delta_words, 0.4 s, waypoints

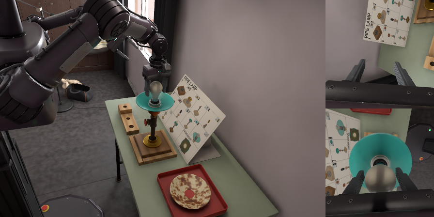R 7 510 870, 0 100 -1, -87 0 -50, 70. L -128 455 1155, 76 65 7, -60 74 -32, 64. Base. Camera 846, 4 57 82, 100 -7 0

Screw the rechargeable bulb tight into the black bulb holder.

R near 2 ccw 51 L right 0 B500501500
